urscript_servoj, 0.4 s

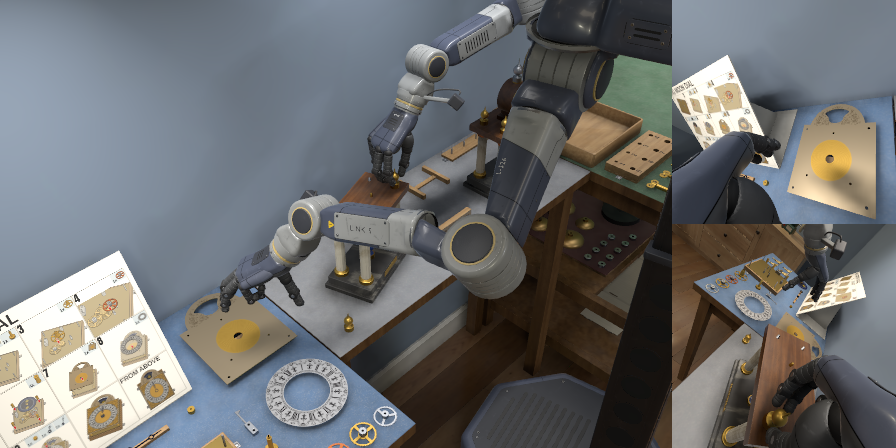R joints 12 66 -96 78 76 -44 -14, 441 113 1037, 0 -1 -100, 18 98 -1, 20, tips 15 29 125, 24 64 125, 6 64 125, -10 41 66, -21 39 59. L joints 89 59 -100 80 37 -45 39, 468 507 992, 0 0 -100, -87 -49 0, 96, tips 13 16 122, 22 -115 120, 4 -116 123, -14 -114 119, -21 -38 54. Torso joints 794. Base. Camera -210 1108 1889, 49 -60 -63, -80 -59 -7
servoj([0.2032, 1.1505, -1.6802, 1.3548, 1.3221, -0.7600, -0.2476]) # right
rq_move(201) # right
set_thumb([0.015, 0.029, 0.125]) # right
set_index([0.024, 0.064, 0.125]) # right
set_middle([0.006, 0.064, 0.125]) # right
set_ring([-0.010, 0.041, 0.066]) # right
set_little([-0.021, 0.039, 0.059]) # right
servoj([1.5493, 1.0272, -1.7494, 1.3975, 0.6423, -0.7819, 0.6856]) # left
rq_move(0) # left
set_thumb([0.013, 0.016, 0.122]) # left
set_index([0.022, -0.115, 0.120]) # left
set_middle([0.004, -0.116, 0.123]) # left
set_ring([-0.014, -0.114, 0.119]) # left
set_little([-0.021, -0.038, 0.054]) # left
set_torso([0.794])
set_base([0.000, 0.000, 0.0000])

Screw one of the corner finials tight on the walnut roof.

servoj([0.0398, 1.1401, -1.4925, 1.0055, 1.7697, -1.1182, -1.2257]) # right
rq_move(202) # right
set_thumb([0.016, 0.029, 0.125]) # right
set_ring([-0.010, 0.041, 0.065]) # right
servoj([1.5493, 1.0272, -1.7494, 1.3969, 0.6432, -0.7814, 0.6848]) # left
set_index([0.022, -0.117, 0.119]) # left
set_middle([0.004, -0.117, 0.124]) # left
set_ring([-0.014, -0.115, 0.119]) # left
set_little([-0.021, -0.037, 0.055]) # left
set_base([0.000, 0.000, 0.0002])
